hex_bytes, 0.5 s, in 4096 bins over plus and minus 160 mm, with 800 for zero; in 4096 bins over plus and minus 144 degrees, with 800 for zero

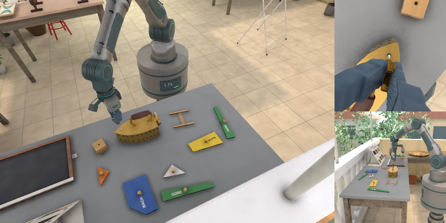R -243 628 524, 1 100 1, -60 0 80, 7. Base. Camera 793, -3 75 66, 100 4 0

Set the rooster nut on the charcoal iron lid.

7FB80C8887FD8047F8FFF800800800
